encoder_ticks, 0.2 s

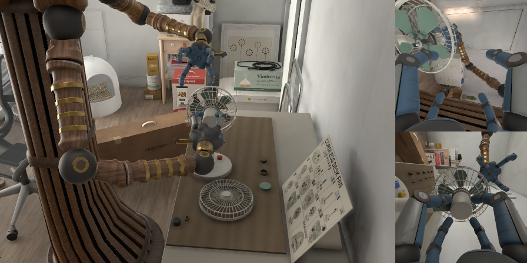R joints 81 40 -112 97 132 -59 -55, 523 -34 1058, 0 100 -1, 71 0 71, 71, tips 0 -45 178, 45 1 178, 0 46 178, -45 0 178. L joints 91 64 -111 123 132 -56 142, 447 141 1197, -5 -97 -23, 70 -19 69, 150, tips 0 89 179, 83 0 179, 0 -81 179, -83 0 179. Torso joints 534. Base. Camera 624 -1470 1886, -9 85 -52, 99 10 0
2965,2500,768,3148,3547,1375,1418,71,0,-45,178,45,1,178,0,46,178,-45,0,178,3088,2771,782,3448,3548,1410,3661,150,0,89,179,83,0,179,0,-81,179,-83,0,179,534,0,0,2048

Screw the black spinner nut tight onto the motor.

2983,2527,784,3117,3581,1318,1397,81,0,-49,178,51,0,179,0,50,179,-50,0,179,3016,2837,827,3575,3400,1472,3642,133,0,80,179,71,0,179,0,-69,179,-72,0,179,534,0,0,2048
